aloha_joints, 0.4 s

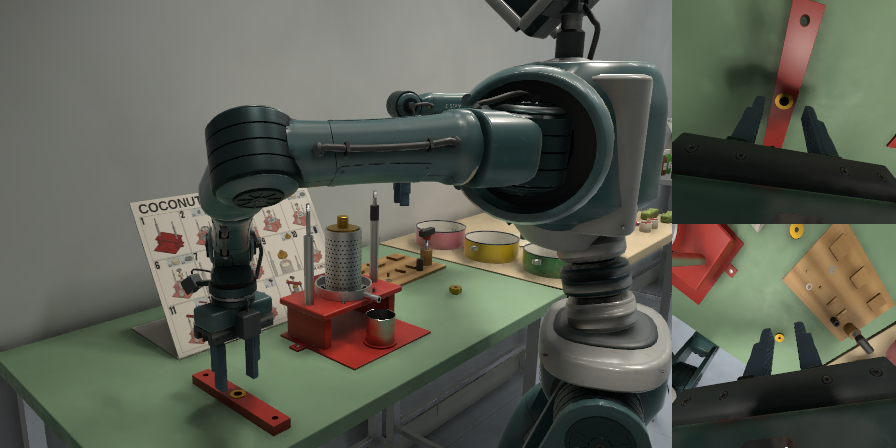R joints 98 74 -95 118 -87 91 4, 382 -327 223, 0 0 -100, 64 -77 0, 27. L joints 93 46 -123 99 -93 59 33, 446 247 49, 0 0 -100, -35 -94 0, 46. Torso joints 436. Base. Camera -38 929 485, 41 -88 -24, -91 -42 0
[1.625, 0.807, -2.154, 1.736, -1.628, 1.025, 0.579, 0.42, 1.712, 1.293, -1.661, 2.067, -1.514, 1.592, 0.077, 0.24, 0.436, 0.000, 0.000, 0.000]

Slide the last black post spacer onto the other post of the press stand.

[1.625, 0.807, -2.154, 1.736, -1.628, 1.024, 0.579, 0.42, 1.636, 1.362, -1.664, 2.033, -1.570, 1.537, 0.660, 0.27, 0.436, 0.000, 0.000, 0.000]
